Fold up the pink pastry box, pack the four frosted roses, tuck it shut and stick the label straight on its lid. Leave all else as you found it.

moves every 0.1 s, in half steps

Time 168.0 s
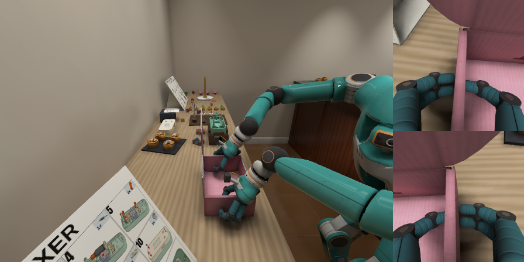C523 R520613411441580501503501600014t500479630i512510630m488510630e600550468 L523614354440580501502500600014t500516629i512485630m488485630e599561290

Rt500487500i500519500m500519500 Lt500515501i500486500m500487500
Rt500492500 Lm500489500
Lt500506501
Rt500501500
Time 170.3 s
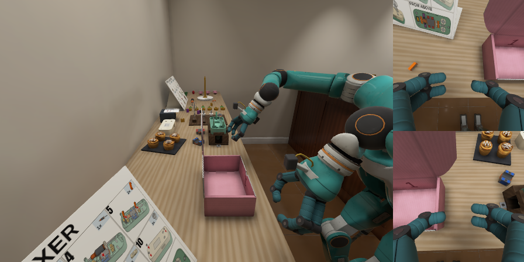C523 R541581426441581503503499600040t500471629i512528630m488528630e612531489 L550579319451587508508495600040t500529629i512472630m488472630e623536254

R524464539501500498500 L552458414503502489500
R526464539 L552458414506502490500
R526464539e537470530 L550458413504502491500
R524464539500500498500 L550458413503502489500
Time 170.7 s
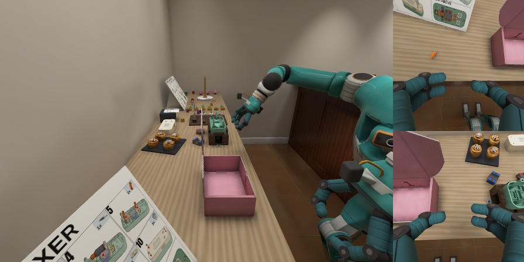C523 R547573434442581503503499600040t500471629i512528630m488528630e620526496 L562570301457590511509492599040t500529629i512472630m488472630e643523245

R524464539 L550458415503502489500
R524462539500500498500 L550458415503502489500
R527464541 L552456414504502491500
R527464541501500498500 L552458412504502491500e577448511
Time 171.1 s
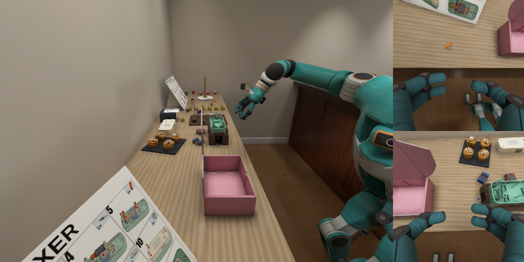C523 R551566442442582503503499600040t500471629i512528630m488528630e629521503 L572562284464592514509489599040t500529629i512472630m488472630e663508245

R524464539 L552458412503502489500
R524462539500500498500 L550458415503502489500
R524466537 L548464420503502489500
R514478523 L531476451
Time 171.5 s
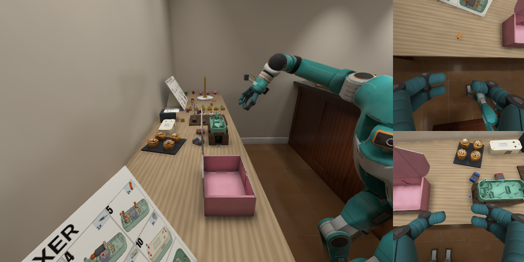C523 R558557451443582502503499600040t500471629i512528630m488528630e638517507 L585552263472594517509485598040t500529629i512472630m488472630e676501247

L510492483
hold
hold
Rt500500501m500500501
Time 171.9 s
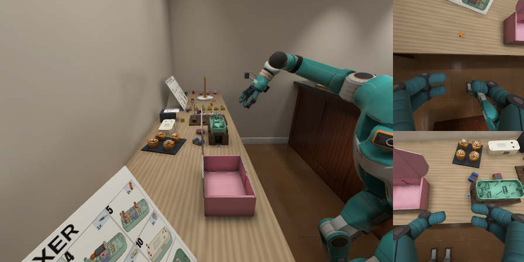C523 R558556452444583502503499600040t500471629i512528630m488528630e639516508 L586551261473595518509484598040t500529629i512472630m488472630e677501248

Rt500495506i500505506m500505506
Rt500483514i500520514m500519514
Rt500470516i500535516m500535516
Rt500464511i500538510m500539510
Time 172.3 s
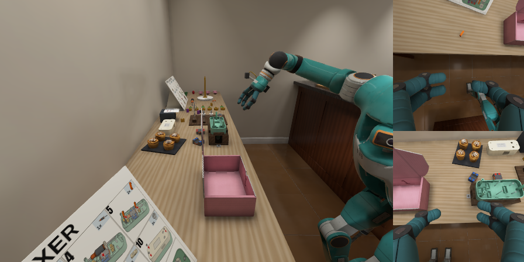C523 R558556452444583503503499600075t500455643i512547644m488547644e639516508 L586551261473595517509484598040t500529629i512472630m488472630e677501248

Rt500474504m500526503
Rt500483499i500512499m500512499
Ri500504499
hold
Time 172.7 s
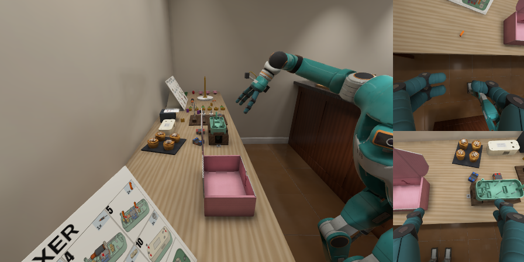C523 R558556452444583503503499600126t500426646i512573647m488573647e639516508 L586551261473595517509485598040t500529629i512472630m488472630e677501248

hold
B504497500
B510492500
B518487500
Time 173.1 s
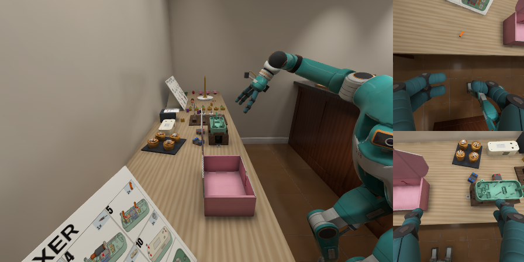C523 R557555453443582503503499600126t500425646i512574647m488573647e637516509 L585551262473595518509484598040t500529629i512472630m488472630e675501249

B526481499
B532476499
B537473499
B542470500
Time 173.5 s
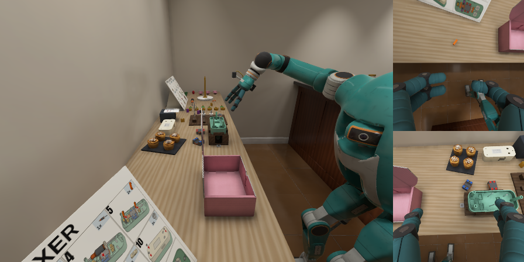C523 R544556464444582503503499600126t500425646i512574647m488573647e625516519 L571551273473595518509484598040t500529629i512472630m488472630e662501259

B546467499
B548464499
R499502502 B549463499
B549464499
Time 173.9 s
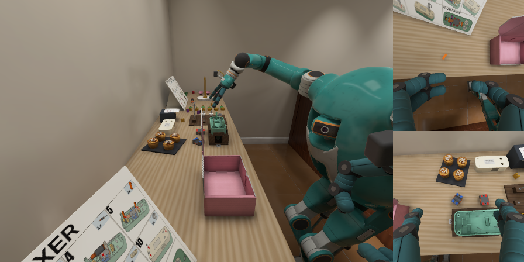C523 R524556480444583503503499600126t500425646i512574647m488573647e605516535 L550551289473595518510484598040t500529629i512472630m488472630e641501275

B547465499
B545467499
B542469500
B537473500
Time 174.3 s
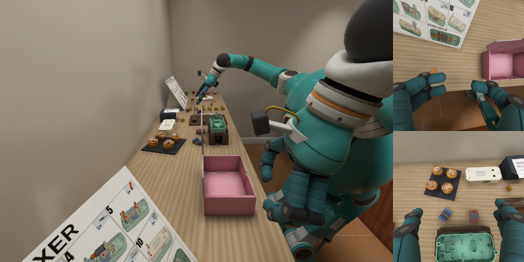C523 R504556496444583503504499600126t500425646i512574647m488573647e586516551 L531551305473595518510485598040t500529629i512472630m488472630e621501290

B532477499
B525481499
B518486500
B511492500
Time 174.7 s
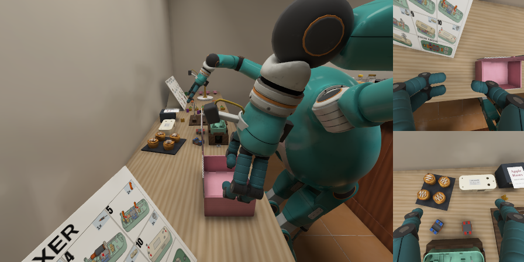C523 R494556505444583503504499600126t500425646i512574647m488573647e575516560 L520551313473595518510485598040t500529629i512472630m488472630e610501299

hold
hold
hold
hold
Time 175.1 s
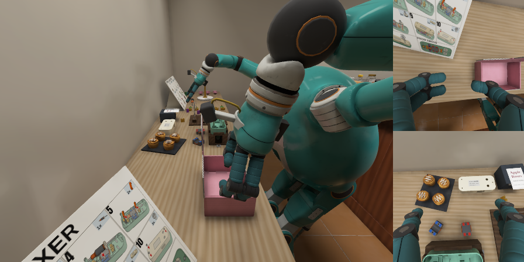C523 R493556505444582503504499600126t500425646i512574647m488573647e574516560 L519551314473595518510484598040t500529629i512472630m488472630e609501300

hold
hold
hold
R495506497t500501500i500499500m500499500
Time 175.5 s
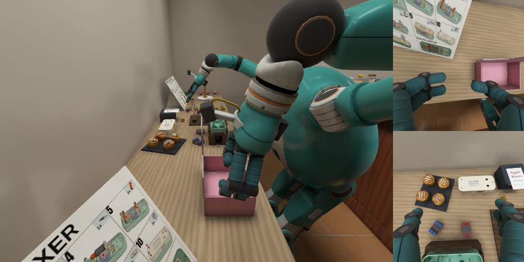C523 R493556506444583503504499600126t500425646i512574647m488573647e574516560 L518551314473595518510484598040t500529629i512472630m488472630e609501300

R466534488498494499500t500509500i500491500m500491500
R436566477495488495500t500512500i500488500m500488500
R420582471495484495500t500511500i500489500m500489500
R420584469495484495500t500508499i500489499m500489499
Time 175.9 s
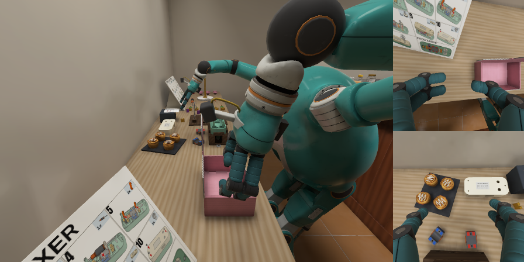C523 R481568501446584497496502600109t500436646i512562647m488562647e565522557 L518551314473595518510485598040t500529629i512472630m488472630e609501300

R420584469495484495500t500507500i500489500m500489500
R420584469495486495500t500506500i500489500m500489500
R420584469495486497500t500506500i500488500m500488500
R425578472495486497500t500507500i500489500m500490500e449542453
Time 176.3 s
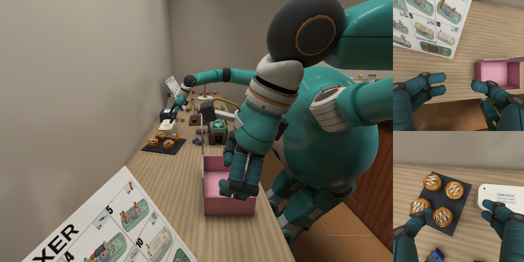C523 R466584495450586489487505599091t500443646i512551647m488551647e552534548 L518551314473595518510485598040t500529629i512472630m488472630e609501300

R454548483498490499500t500508500i500495500m500495500
R484514494t500508500i500496500m500497500
Rt500508500i500498500
Rt500499500i500496500m500496500
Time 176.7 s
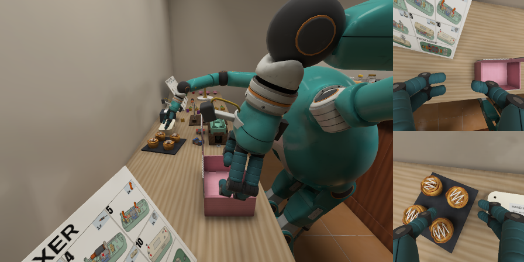C523 R458593492452586485481507598073t500453646i512543647m488543647e547537544 L518551314473595518510485598040t500529629i512472630m488472630e609501300

Rt500500499i500499500m500499500
Rt500503500
R500498500i500498500m500497500
Rt500503500i500501500m500501500
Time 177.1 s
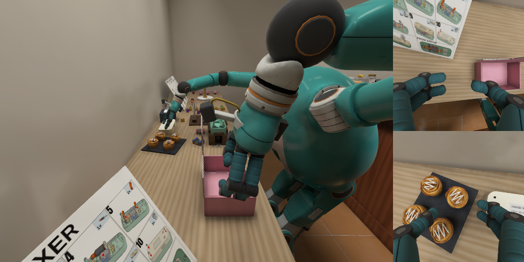C523 R458593492452586485481507598069t500455646i512541647m488541647e548537544 L518551314473595518510485598040t500529629i512472630m488472630e609501300

Rm500501500
R500498500
hold
hold
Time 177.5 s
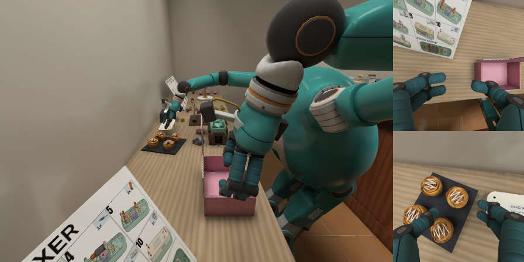C523 R458592492452586485481507598068t500457646i512542647m488542647e548537544 L518551314473595518510484598040t500529629i512472630m488472630e609501300

R490522494i500501500m500501500
R481542490
R479552489
R477546491
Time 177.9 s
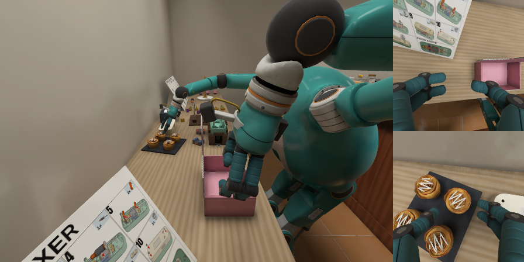C523 R454601490452586485481507598069t500457646i512542647m488542647e545540541 L518551314473595518510485598040t500529629i512472630m488472630e609501300

R479542491
R480538493
R480536493
R482534494
